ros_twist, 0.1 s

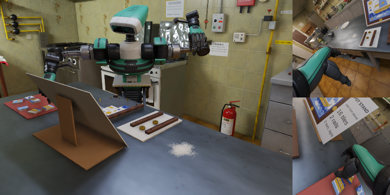R 544 -394 82, 7 1 -100, 100 -2 7, 36, tips 15 11 124, 15 81 125, 7 43 74, -10 40 66, -22 39 60. L 379 366 307, 16 0 -99, -99 0 -16, 96, tips 15 12 123, 21 -106 124, 4 -106 125, -13 -107 122, -28 -104 102. Base. Camera 1627 68 468, -94 2 -34, 3 100 -1

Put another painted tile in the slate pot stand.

right_twist: {linear: {x: -0.016, y: -0.237, z: -0.057}, angular: {x: 0.02, y: 0.14, z: -0.78}}
right_gripper: {position: 0.036}
right_thumb: {thumb_x: 0.000, thumb_y: 0.000, thumb_z: 0.000}
right_index: {index_x: 0.000, index_y: 0.000, index_z: 0.000}
right_middle: {middle_x: 0.000, middle_y: 0.000, middle_z: 0.000}
right_ring: {ring_x: 0.000, ring_y: 0.000, ring_z: 0.000}
right_little: {little_x: 0.000, little_y: 0.000, little_z: 0.000}
left_twist: {linear: {x: 0.000, y: 0.000, z: 0.000}, angular: {x: 0.00, y: 0.00, z: 0.00}}
left_gripper: {position: 0.096}
left_thumb: {thumb_x: 0.000, thumb_y: 0.000, thumb_z: 0.000}
left_index: {index_x: 0.000, index_y: 0.000, index_z: 0.000}
left_middle: {middle_x: 0.000, middle_y: 0.000, middle_z: 0.000}
left_ring: {ring_x: 0.000, ring_y: 0.000, ring_z: 0.000}
left_little: {little_x: 0.000, little_y: 0.000, little_z: 0.000}
cmd_vel: {linear: {x: 0.000, y: 0.000}, angular: {z: 0.00}}
